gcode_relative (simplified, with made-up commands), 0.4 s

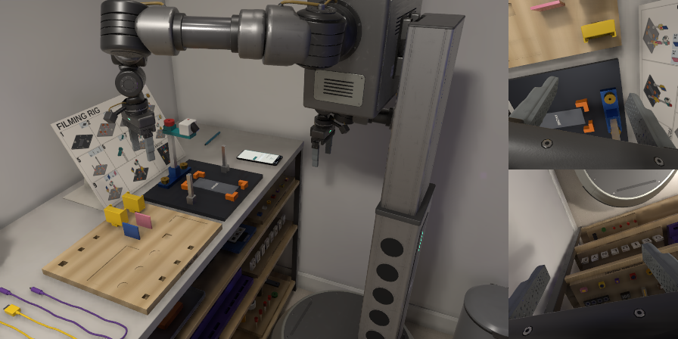R 226 -222 26, 0 0 -100, 0 100 0, 110. L 570 302 191, -1 0 -100, 95 -32 -1, 80. Base. Camera -258 1043 703, 46 -75 -48, -86 -51 -2

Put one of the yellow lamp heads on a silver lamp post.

T2 G91 G1 X10.9 Y49.2 Z-60.1 A-0.1 B-0.1 C20.6 S80.4
